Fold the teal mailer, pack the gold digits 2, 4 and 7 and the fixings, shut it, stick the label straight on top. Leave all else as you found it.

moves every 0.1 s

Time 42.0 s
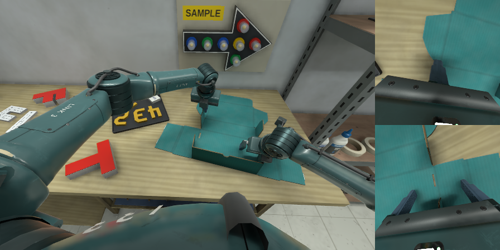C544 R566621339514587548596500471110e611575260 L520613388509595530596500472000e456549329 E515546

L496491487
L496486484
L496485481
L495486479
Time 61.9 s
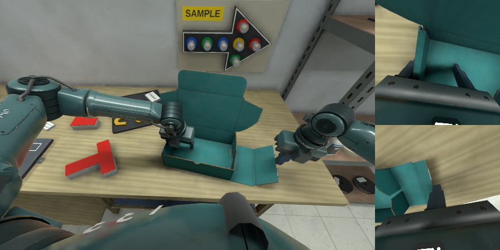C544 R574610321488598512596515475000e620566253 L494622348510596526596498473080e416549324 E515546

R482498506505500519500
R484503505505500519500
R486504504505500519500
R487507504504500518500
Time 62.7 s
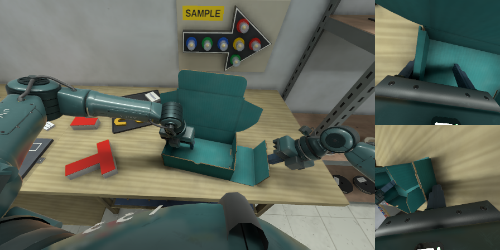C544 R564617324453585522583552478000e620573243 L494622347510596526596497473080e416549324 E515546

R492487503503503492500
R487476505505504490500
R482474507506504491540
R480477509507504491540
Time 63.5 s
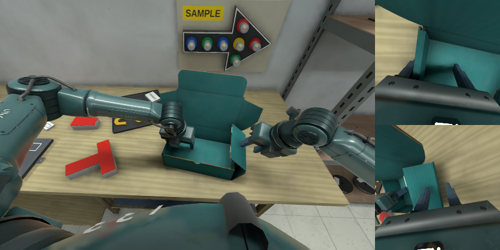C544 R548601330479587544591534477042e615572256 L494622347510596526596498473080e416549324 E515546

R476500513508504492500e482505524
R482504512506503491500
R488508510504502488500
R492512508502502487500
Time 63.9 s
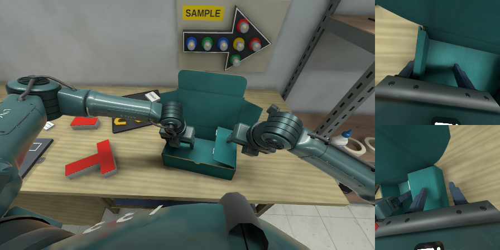C544 R541602334494585551595522476055e607574266 L494622347510596526596498473080e416549324 E515546

R495514507500501487500
R498511505499500491500
hold
hold
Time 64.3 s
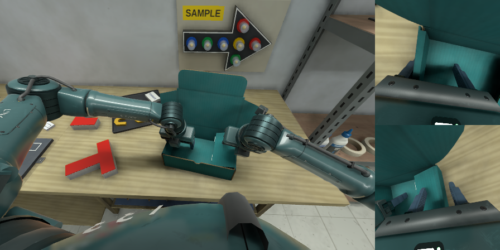C544 R540605335502586551596512475056e602575271 L494622347510596526596497473080e416549324 E515546

hold
R502507504498500493496
R502512507497500488492
R500516507497500490500
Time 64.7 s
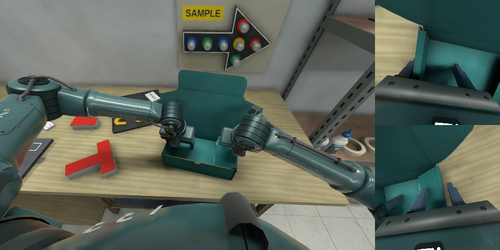C544 R540607336509586550597504475048e599574274 L494622347510596526596497473080e417549324 E515546

R499518504498500496496
R499519501499500498500
R500519500499500498500
R501517500499500497500
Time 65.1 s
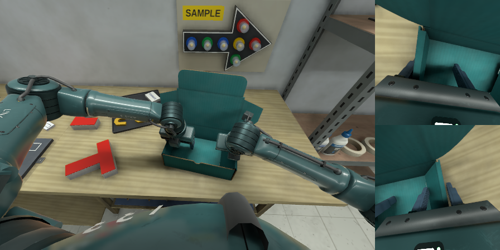C544 R539614337514586548597498475044e596577274 L494622347510596526596497473080e416549324 E515546

R503515500499500496500
R502510500
R502504501499500499460
R503501500499500498460
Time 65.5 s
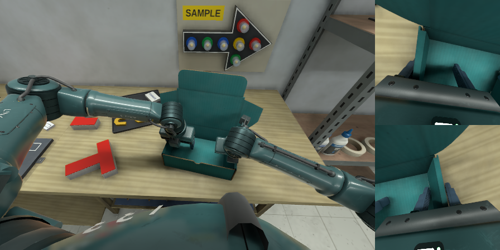C544 R540618337517586547597494475033e595578274 L494622347510596526596497473080e416549324 E515546

R505500500499500496462
R505500500
R503500501
R499500501
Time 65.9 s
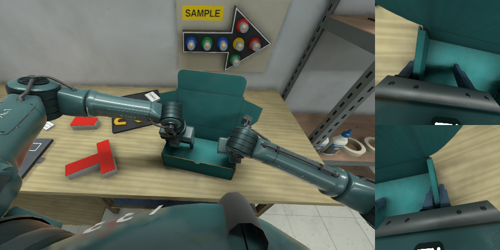C544 R541618337517586548597494476010e596577273 L494622348510596526596498473080e416549324 E515546

hold
hold
hold
hold
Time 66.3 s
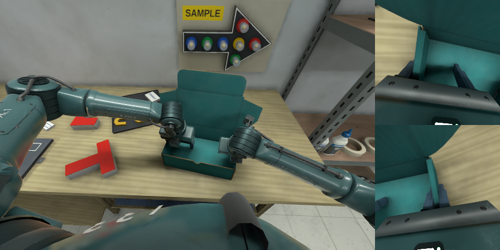C544 R541618336515586548597497476009e597577272 L494622347510596526596498473080e416549324 E515546

R500508501498501494506
R500514501
R499518501498501495506e492502505
R499523501
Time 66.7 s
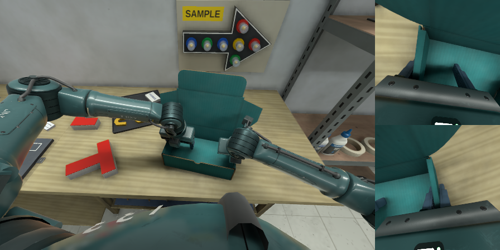C544 R542619337516586549597495476011e597577273 L494622348509596527596498474080e416550325 E515546

R499523500498501496506
hold
hold
hold
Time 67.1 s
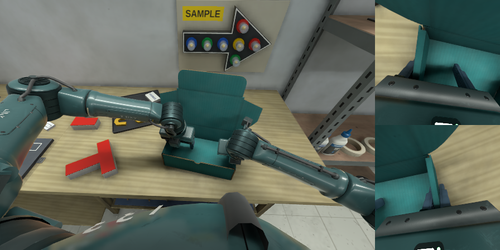C544 R542620337517586548597495476011e597578273 L494622348510596527596498474080e416550325 E515546

R499518500498501496510
R499517500498501496505
R499513501500501498510
R498504502502501502500
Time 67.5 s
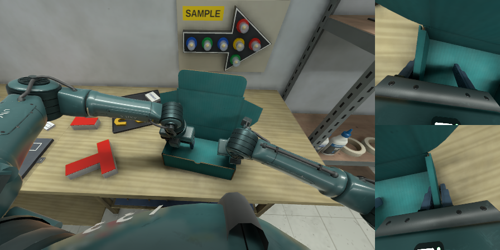C544 R542620336516587546597494477021e597577273 L494622348510596527596498474080e417549325 E515546

R498495502503501506500
R499493502504501504500
R500495502503501501500
hold
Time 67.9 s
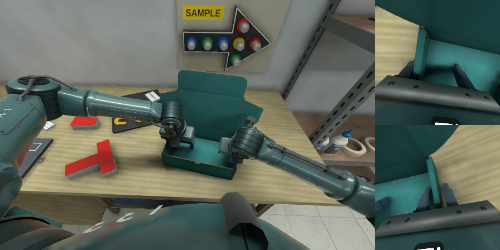C544 R541618336512587548597500475030e599578271 L494622347510596526596497473080e416549324 E515546

hold
hold
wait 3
R500503501
hold
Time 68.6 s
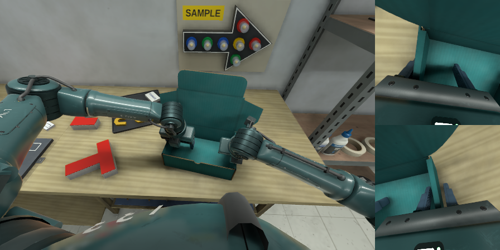C544 R541619336512586549597500475030e598578271 L494622347510596526596497473080e416549324 E515546

hold
hold
R499479493 L498490495
R498458485500500500510e505486507 L497469491
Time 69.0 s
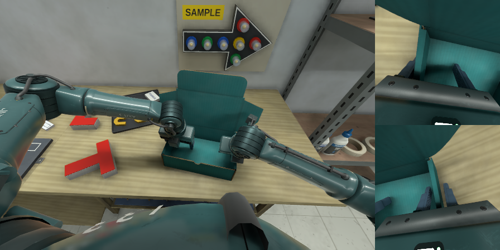C545 R541613334512587549597500475030e599577271 L493619345508596526596499473081e416548323 E515546

R500451481499500501500e507482507 L498453490
R506457481497499502500 L495452490500499501460
R521472480492497506500 L486460492498498501500
R537485478487495509500 L475469494495497501500
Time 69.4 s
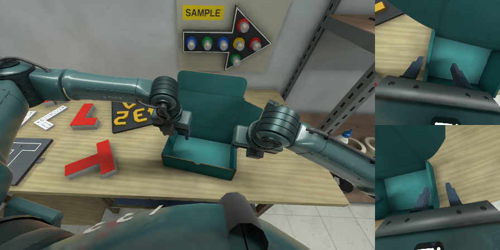C545 R547597325505591542598504478040e605570270 L489600342507597524597499475065e412540323 E515546

R544492476485494511500 L464479496492495502500
R545493476485494511500 L455486497490494502500
R545492477485495511500 L450489498489493502500
R545492477485495511500 L454491498490494502500
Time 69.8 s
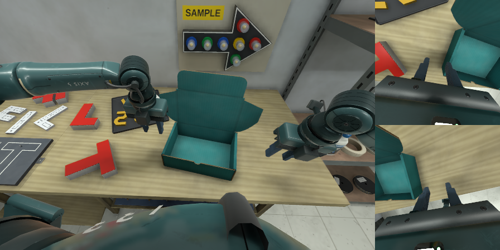C545 R566594315487597521597517484040e620564253 L469593341502599511599499484041e397536314 E515546

R545492476485494511500 L472494499494496502500
R542492477486495510500 L491498500
R527495486491497506500
hold
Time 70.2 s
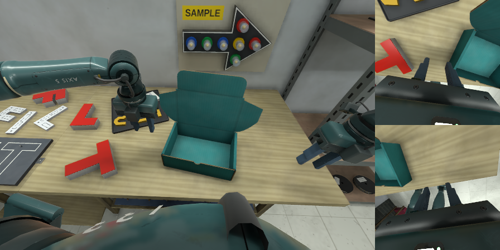C544 R580591307474597504596526487040e627558240 L465592341501600507599500487041e393535311 E515546

R500501499499500500500
R499500500
L500501500
hold
hold
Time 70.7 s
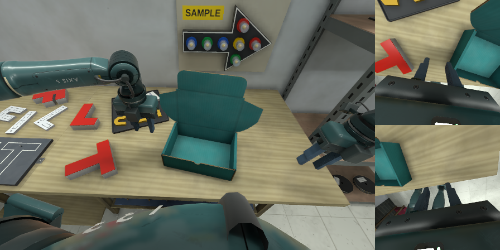C545 R580591307474597504596526487040e627558240 L465592341501600507599500487041e393535311 E515546

L499500500
hold
hold
hold
B499502499
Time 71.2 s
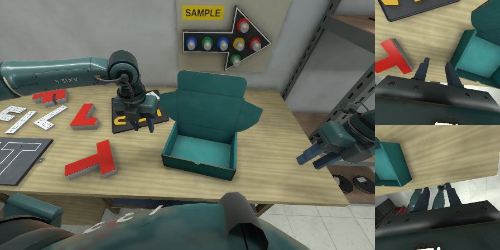C545 R580591307474597504596526487040e627558241 L464592341501600507599500487041e393535311 E515546

B498508494
B496516488
L499500500 B495523482
B494528478
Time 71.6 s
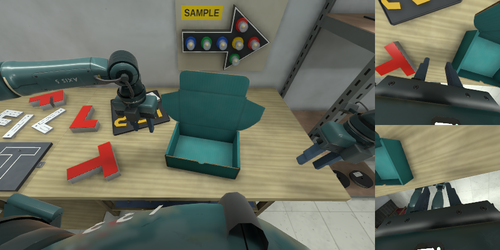C545 R580591307474597504596526487040e627558241 L464592341501600507599500487041e393535311 E515546

B493531477
B493530477
B494526480
B496520484
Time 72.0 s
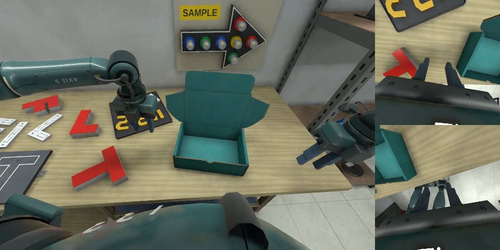C545 R580591307474597504596526487040e628558241 L465592341501600507599500487041e394535310 E515546

R501501500 B497513490
hold
hold
hold
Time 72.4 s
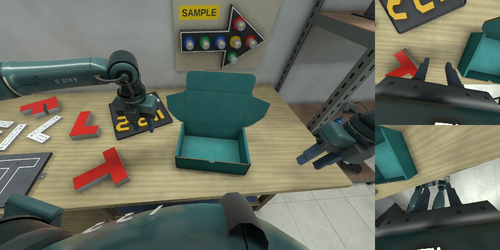C545 R580591307474597504596526487040e627558241 L464592341501600507599500487041e393535311 E515546

hold
hold
hold
L499500501500499500487
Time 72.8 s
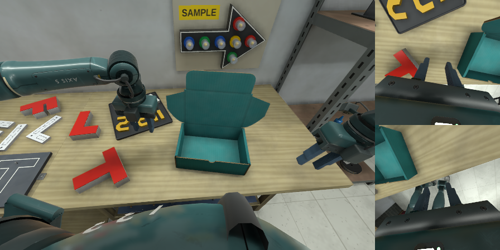C545 R580591307474597504596526487040e627558240 L464592341501600507599500487041e393535311 E515546

L495502504500492500500
L491505507500485500500
L490506508499483499500
L490505508499482499500
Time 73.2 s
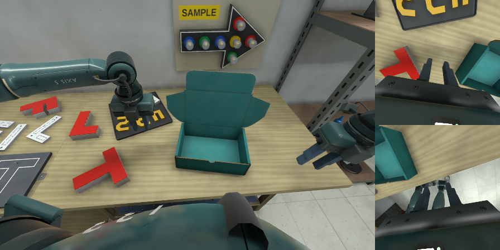C545 R580591307474597504596526487040e627558240 L461594343500600507600499504028e392536310 E515546

L489505508500482500500
L489506509500482500500
L489506509500482499500
L490505509500482499500
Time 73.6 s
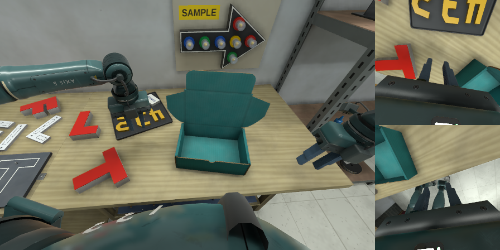C545 R580591307474597504596526487040e627558240 L456596347500600506594498535028e390537308 E515546

L490505508500482500500
L489505508499482500500
L489505508499482500500
L489505509500483499500
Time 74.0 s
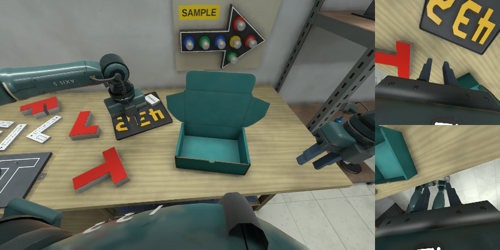C545 R580591307474597504596526487040e627558240 L452598351499600504583499556028e389538307 E515546

L490505509500483499500
L490505509500482500500
L490506508500482500500
L490506508500482500500
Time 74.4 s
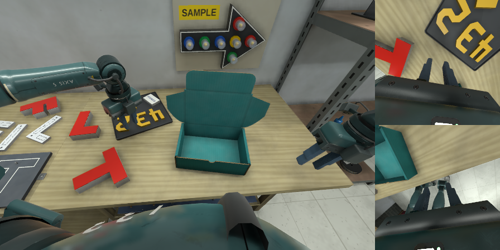C545 R580591307474597504596526487040e627558240 L447601355498600504562498578028e389539307 E515546

L489505509500482499500e499499499
L490505509500483499500e500498500
L490505509499482500500
L490505508499482500500
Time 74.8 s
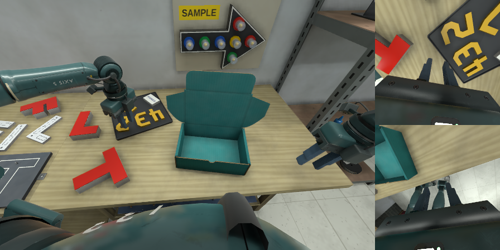C545 R580591307474597504596526487040e627559240 L443603358498600502542499591028e389539307 E515546

L490505508500483499500
L490505508500483499500
L489505508500482500500
L490506509500482500500
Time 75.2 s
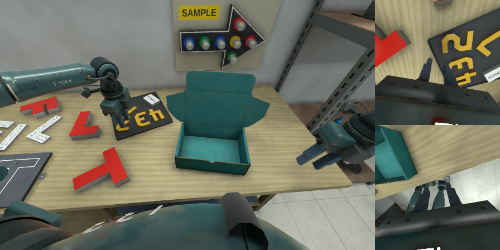C545 R580591307474597504596526487040e627559240 L439605362499600501516499599028e388540306 E515546

L490506509500482500500
L490505508499482499500
L490505508499482499500
L490505508500484500500
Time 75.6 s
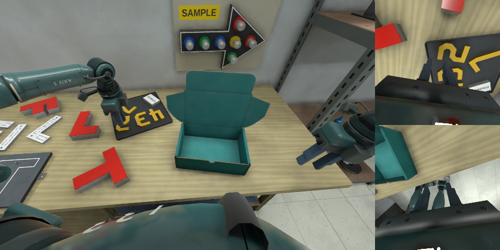C545 R580591307474597504596526487040e627558240 L434608366500600500486500599028e389541307 E515546

L494503505500490500500
hold
L500500500
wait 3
L501499500
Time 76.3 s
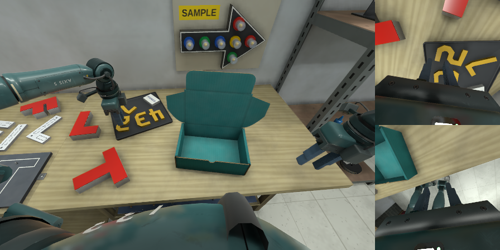C545 R580591307474597504596526487040e627558240 L433609367500600500480500598028e389541307 E515546

hold
hold
hold
L500516502500501500500
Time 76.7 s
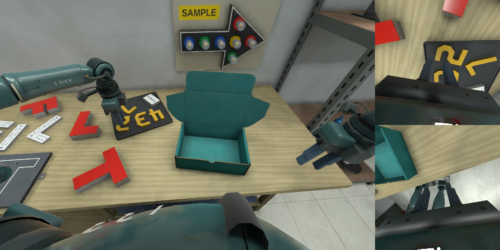C545 R580591307474597504596526487040e627559240 L433609367500600500480500598028e389541307 E515546

L499531504500502500500
L498533503
L499525501
L500514500
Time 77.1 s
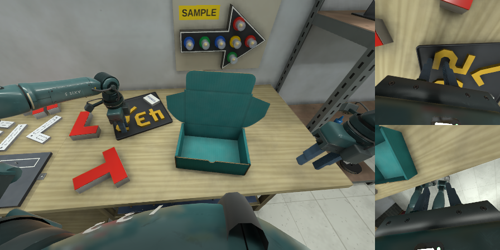C545 R580591307474597504596526487040e627559240 L433622368500600500482500598028e391545308 E515546

hold
hold
L500499500500500500495
hold
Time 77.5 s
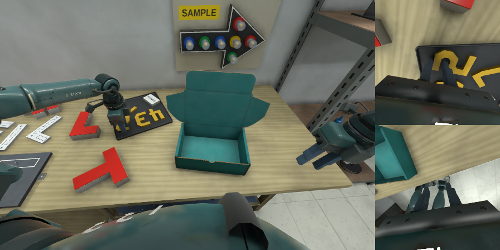C545 R580591307474597504596526487040e627559240 L433622368500600500482500598023e392546309 E515546

L500500500500500500495
L500500500501500500495
L500500500500500500495
L500500500500500500495
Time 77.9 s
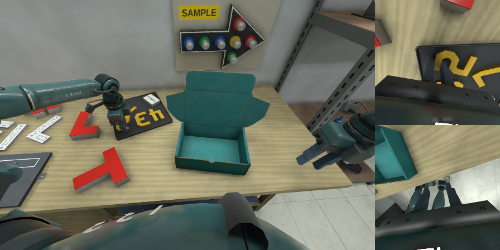C545 R580591307474597504596526487040e627559240 L433622368500600500482500598016e391546308 E515546

hold
L500500500500500500495
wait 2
L501479500
L502458499e494482497
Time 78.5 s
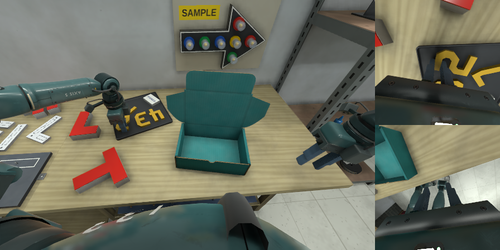C545 R580591307474597504596526487040e627558240 L433619368500600500482500598015e391545308 E515546

L506453496
L513462491500501500500
L523474484500503500500
L532483477500504500500
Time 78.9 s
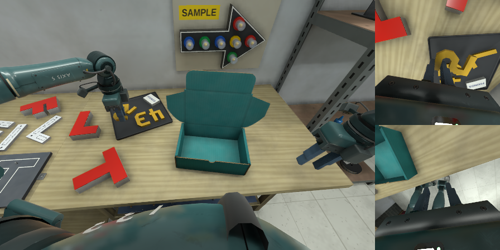C545 R580591307474597504596526487040e627558240 L438602364500600501484499599015e389539307 E515546

L539489473499505500500
L541491472499505500500
L542492471500505500500
L542492471500505500500
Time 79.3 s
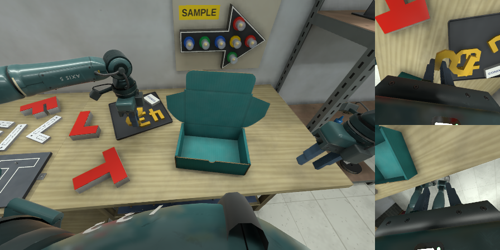C545 R580591307474597504596526487040e627558240 L453598353500600500490500600015e393538310 E515546

L543493472500505500500
L543494474500505500500e523497518
L545495478500505500500e527495520
L547497483499505499500
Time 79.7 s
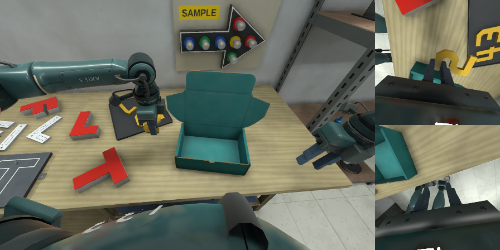C545 R580591307474597504596526487040e627559240 L472595341499600501498499600015e403537318 E515546

L549499487499505499500
L550500490500505500500
L551500491501505500500
L551500491500505500500
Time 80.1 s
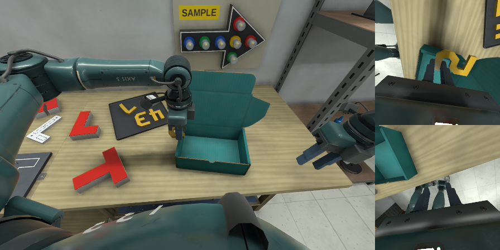C545 R580591307474597504596526487040e627558240 L496595335499600500506500600015e421538327 E515546

L546504491500505499500
L540511492500505499500
L525527496
L510541498
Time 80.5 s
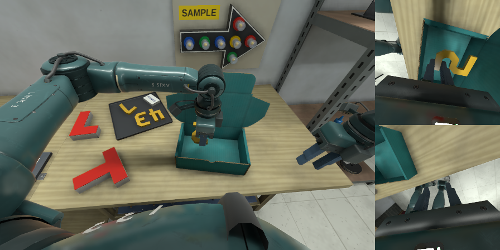C544 R580591307474597504596526487040e627558241 L513600332500600500513500599015e438542330 E515546

L501548500
L499546500
L499536500
L500525500
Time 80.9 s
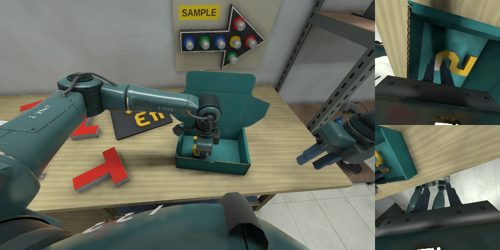C545 R580591307474597504596526487040e627558240 L513619331500600500513500599015e439551329 E515546

L500512500
hold
L499501500
hold
L499501500500500500510
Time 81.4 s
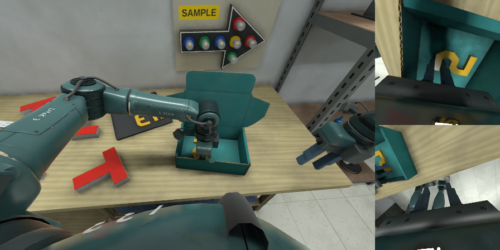C545 R580591307474597504596526487040e627558241 L513622331500600500513500599015e439553328 E515546

hold
hold
hold
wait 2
L500496500
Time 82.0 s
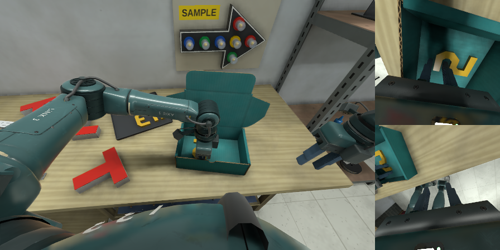C545 R580591307474597504596526487040e627558240 L513622331500600500513500599025e439553328 E515546

L500477498e499485503
L500457496
L499448495
L496450495500500500540
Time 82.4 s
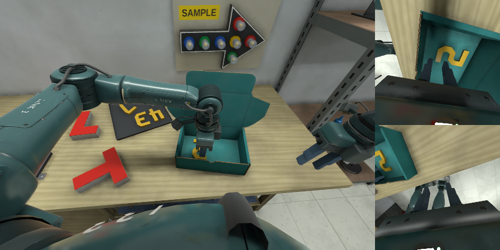C545 R580591307474597504596526487040e627558241 L513607330500600500513500599025e438544330 E515546

L486460497500498500540
L474472500500496501540
L462486503500493501540
L453495505500492500532
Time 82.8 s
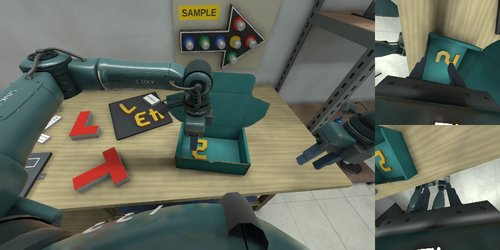C545 R580591307474597504596526487040e627558240 L503594330500600500507500600058e427538328 E515546

L447500507499491500500
L446501507499491500500
L447501507500491500500
L449501509500492501500
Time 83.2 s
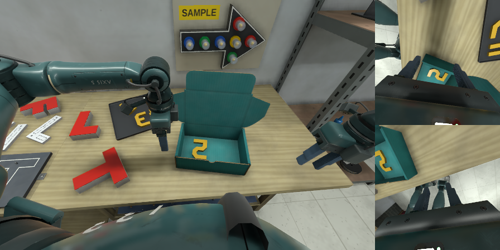C545 R580591307474597504596526487040e627558240 L479594333501600500493500600081e405538319 E515546

L454501516500492501500
L461501525500492500500
L470501536500492500500e489497491
L478501544500492501500e501496501
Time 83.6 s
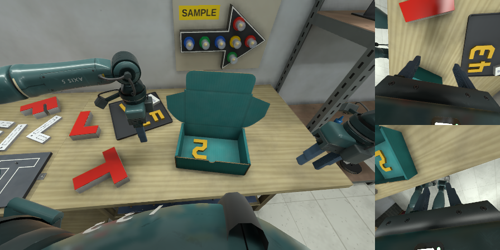C545 R580591307474597504596526487040e627559240 L464594342500600500483500598081e394538312 E515546

L484501549500493501500
L489504549500493500500
L498510548500492500500
L508515547501492500500
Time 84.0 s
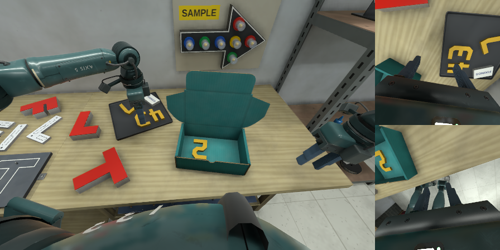C544 R580591307474597504596526487040e627559240 L458597365500600499470501595081e400538316 E515546

L516519546501492501500
L521521546501491501500
L523522544501491500500
L522521542501492500500
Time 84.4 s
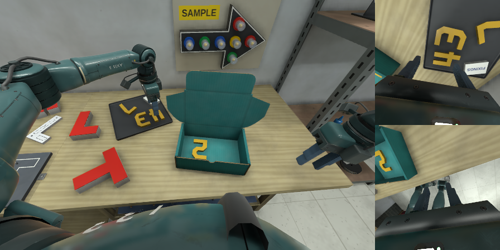C545 R580591307474597504596526487040e627559240 L465605385500600499458500591081e419543326 E515546

L514514527501495500500
hold
L502500501
hold
